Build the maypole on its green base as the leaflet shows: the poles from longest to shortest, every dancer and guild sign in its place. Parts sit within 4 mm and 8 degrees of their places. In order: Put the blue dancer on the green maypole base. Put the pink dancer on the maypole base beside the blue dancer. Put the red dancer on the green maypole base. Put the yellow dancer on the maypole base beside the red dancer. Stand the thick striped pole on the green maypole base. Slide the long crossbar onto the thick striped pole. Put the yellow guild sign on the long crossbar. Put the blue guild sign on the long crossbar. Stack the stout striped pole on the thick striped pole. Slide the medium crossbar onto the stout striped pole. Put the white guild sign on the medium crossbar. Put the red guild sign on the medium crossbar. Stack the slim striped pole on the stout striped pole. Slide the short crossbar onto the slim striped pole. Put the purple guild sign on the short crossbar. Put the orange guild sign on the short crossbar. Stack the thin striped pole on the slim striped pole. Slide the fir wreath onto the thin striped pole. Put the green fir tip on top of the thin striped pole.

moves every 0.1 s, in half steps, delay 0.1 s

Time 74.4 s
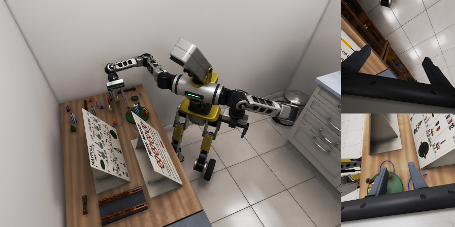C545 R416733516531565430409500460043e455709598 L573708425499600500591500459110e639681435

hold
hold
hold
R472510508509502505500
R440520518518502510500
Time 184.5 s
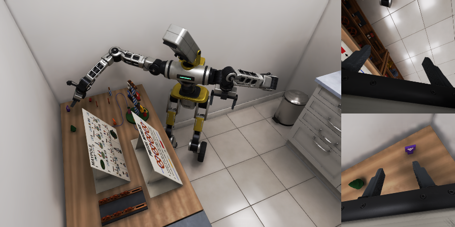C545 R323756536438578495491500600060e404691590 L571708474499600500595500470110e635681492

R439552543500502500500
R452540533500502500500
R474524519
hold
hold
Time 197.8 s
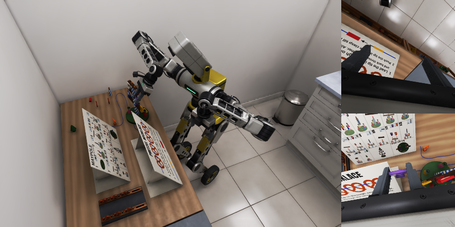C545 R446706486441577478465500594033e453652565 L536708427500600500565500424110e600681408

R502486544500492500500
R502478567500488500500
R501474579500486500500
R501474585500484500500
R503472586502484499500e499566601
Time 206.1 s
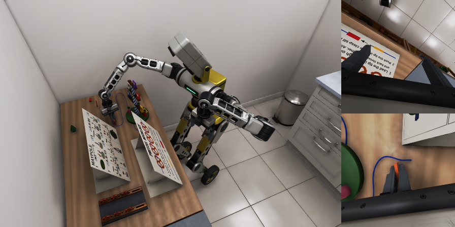C545 R399775508519594472418500442005e434685566 L536708427500600500565500424110e600681408

R507410506
R511402511
R518400517
R519400520
R521402520
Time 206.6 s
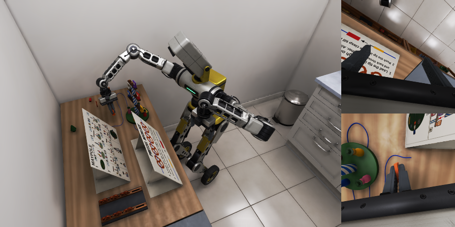C545 R402750511519594472418499443005e440672575 L536708427500600500565500424110e600681408

R523402521
R525404523
R529406529
R534410534
R541416540501502498500
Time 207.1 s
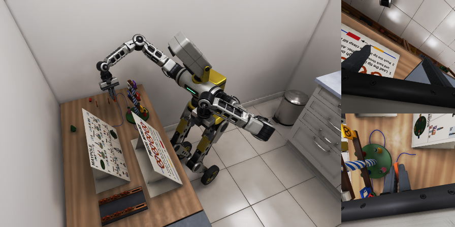C545 R409725518519594472418499443005e450664586 L536708427500600500565500424110e600681408

R546420544
R553428550
R557434555
R560440560e549502557
R559444558
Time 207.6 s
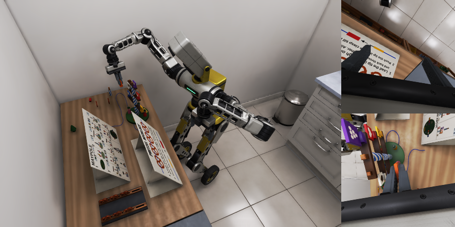C545 R421706530519594471418499443005e459662598 L536708427500600500565500424110e600681408

R551454549
R539466538
R521482520
R509494507
hold
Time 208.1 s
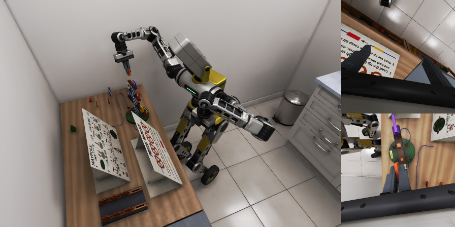C545 R432696541519594471418500443005e468664608 L536708427500600500565500424110e600681408

hold
R499508481
R499518465
R500524469
R500524485
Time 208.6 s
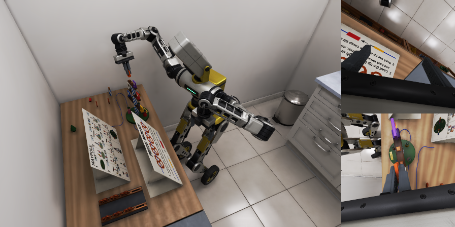C545 R432698537520594472418500443005e466663606 L536708427500600500565500424110e600681408

R499518496496500499500
R498512499
R500510500496500499500
R499512502
R499514502499500498500
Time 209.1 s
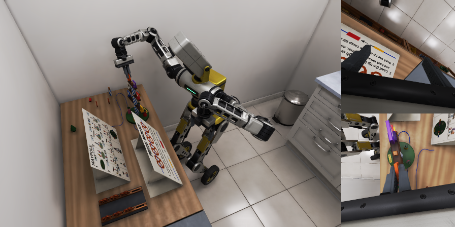C545 R432702535521593470418499443005e465666608 L536708427500600500565500424110e600681408

R500512500
R500508500
hold
hold
hold
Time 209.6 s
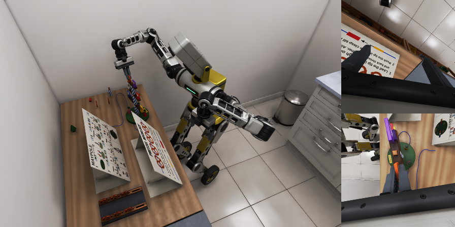C545 R432704536521593469418500443005e465667608 L536708427500600500565500424110e600681408

R500500500500500500515
hold
hold
hold
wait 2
R496476507
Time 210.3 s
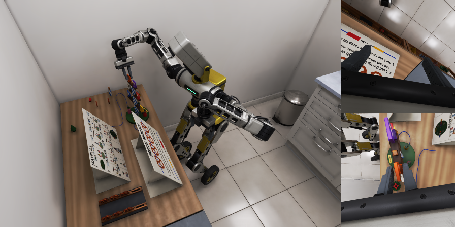C545 R432704536521593469418500443020e465667608 L536708427500600500565500424110e600681408

R487452517500500500525
R474450532501498502500
R461470543503498503500
R449514550507496506500
R442558552509494507500
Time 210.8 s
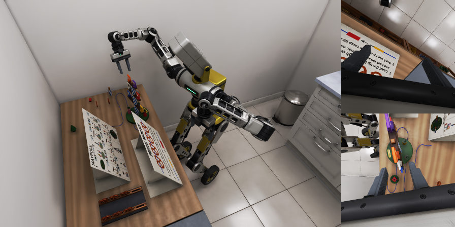C545 R426696543520594471418499442045e465665607 L536708427500600500565500424110e600681408

R439580554511494507500e483530510
R437582555510494509500
R439580556512494510500
R438580553512494510500
R438580553510494509500
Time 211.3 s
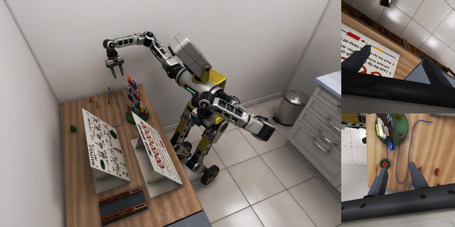C545 R409716558515597481422499437045e460673609 L536708427500600500565500424110e600681408

R439580556510492509500
R439580556510492509500
R438580553510494509500
R438580553510494509500
R438578553511494511500
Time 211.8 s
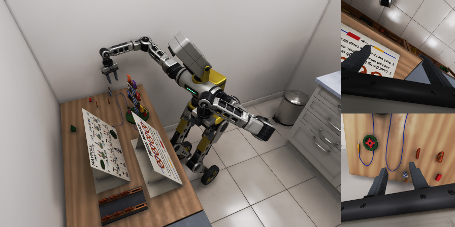C545 R393738572509599490426499432045e454682608 L536708427500600500565500424110e600681408

R438578553511494511500
R438576551510494509500
R447566543508494508500
R458550532506496508500
R474526518
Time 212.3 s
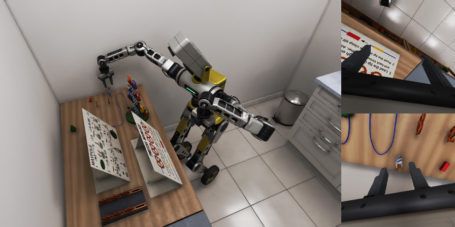C545 R377759586501600499430500428045e446688600 L536708427500600500565500424110e600681408

hold
hold
R501500498
R500504500
R501518502
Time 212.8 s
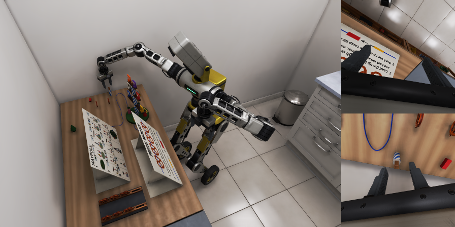C545 R376760587500600500430500428045e445688599 L536708427500600500565500424110e600681408

R503534505
R501544504
R499544502
R500536500
R501526498
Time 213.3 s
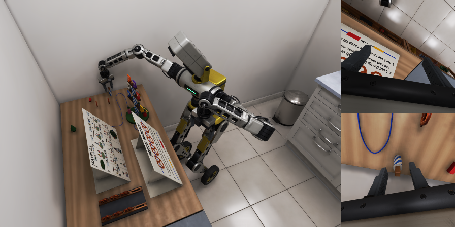C545 R376769588500600500430500428045e444691599 L536708427500600500565500424110e600681408

R500514500
hold
hold
R500500500500500500460
R500500500500500500460
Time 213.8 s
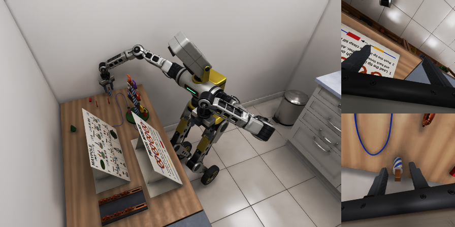C545 R376772588500600500430500428043e443692598 L536708427500600500565500424110e600681408

R500500500500500500472
hold
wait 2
R500476500
R501448496
R506424485
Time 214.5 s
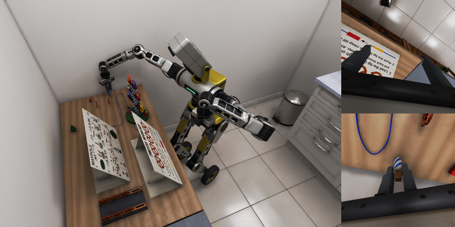C545 R376767588500600500430499428018e444690599 L536708427500600500565500424110e600681408

R514414471
R524416451501498498500
R530424436
R533432426500498500500
R535434425500496500500
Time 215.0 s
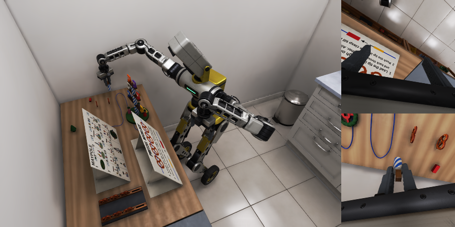C545 R382746574500600500431500427018e449681601 L536708427500600500565500424110e600681408

R535434425
R536432423
R534432422498498499500
R533434424
R535434425501498498500
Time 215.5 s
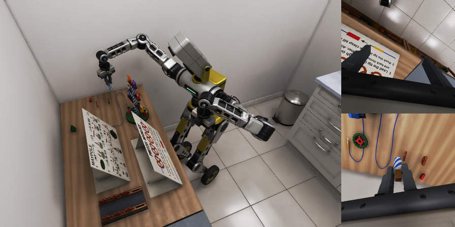C545 R391729556500600500433500426018e451671597 L536708427500600500565500424110e600681408

R539434426501498498500
R544432429500496500500
R551432437
R559432446498498499500
R565432454498498499500
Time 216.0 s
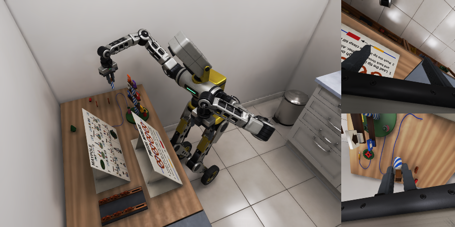C545 R403711537500600500435500424018e454660588 L536708427500600500565500424110e600681408

R572434464
R580436472501498498500
R584438480501496498500
R583442486
R574452489
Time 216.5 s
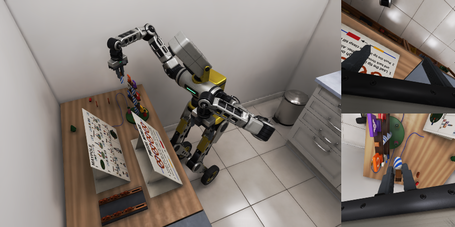C545 R424694529500600500436500423018e462651588 L536708427500600500565500424110e600681408

R556464493
R530480496
hold
R500500500
hold
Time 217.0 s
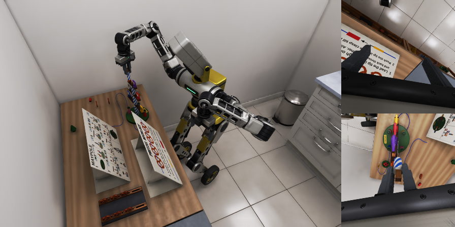C545 R433688528500600500437500423018e468648589 L536708427500600500565500424110e600681408

R502502501
R512512501499500502500
R522522504499500504500
R517524505
R508522502
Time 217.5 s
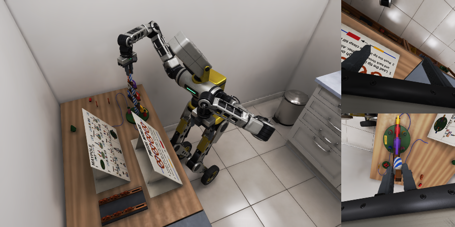C545 R437691529498600500437499423018e469649592 L536708427500600500565500424110e600681408

R502518501
R500512500
R500510500
R500510500
hold
